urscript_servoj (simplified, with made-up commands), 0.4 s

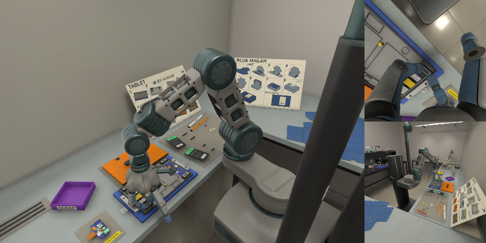R joints 4 -76 17 115 0 48 -27, 334 318 865, 0 0 -100, -15 99 0, 16, tips 0 -17 157, 101 0 153, 0 18 158, -103 0 153. Torso joints 539. Base. Camera -138 514 1473, 68 -52 -52, -63 -78 -4
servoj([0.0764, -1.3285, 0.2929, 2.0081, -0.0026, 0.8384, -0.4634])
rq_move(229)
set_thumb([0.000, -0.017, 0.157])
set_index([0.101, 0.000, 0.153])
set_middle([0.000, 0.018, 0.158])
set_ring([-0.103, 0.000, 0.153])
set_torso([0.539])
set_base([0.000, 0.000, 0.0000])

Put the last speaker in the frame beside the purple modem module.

servoj([0.0781, -1.3297, 0.3025, 2.0160, -0.0027, 0.8208, -0.4553])
rq_move(253)
set_thumb([0.000, -0.012, 0.155])
set_index([0.102, 0.000, 0.153])
set_middle([0.000, 0.010, 0.154])
set_ring([-0.102, 0.000, 0.153])
